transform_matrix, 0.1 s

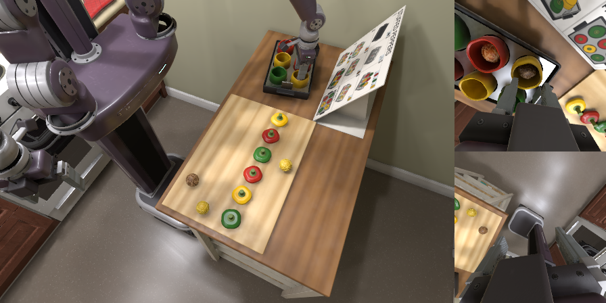R 158 -359 316, 0 -1 -100, -74 -67 0, 94. L 490 448 101, -1 0 -100, 48 -88 0, 46. Base. Camera 628 -365 846, -27 42 -86, 89 45 -6
right matrix: 0.670 -0.742 0.004 0.158 -0.742 -0.670 -0.008 -0.359 0.009 0.002 -1.000 0.316; gripper: 0.094
left matrix: 0.878 0.479 -0.006 0.490 0.479 -0.878 -0.002 0.448 -0.006 -0.001 -1.000 0.101; gripper: 0.046
base: 0.000 0.000 0.000

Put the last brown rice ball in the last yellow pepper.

right matrix: 0.670 -0.742 0.005 0.158 -0.742 -0.670 -0.006 -0.360 0.008 0.000 -1.000 0.316
left matrix: 0.878 0.479 -0.008 0.475 0.479 -0.878 -0.003 0.400 -0.008 -0.001 -1.000 0.116
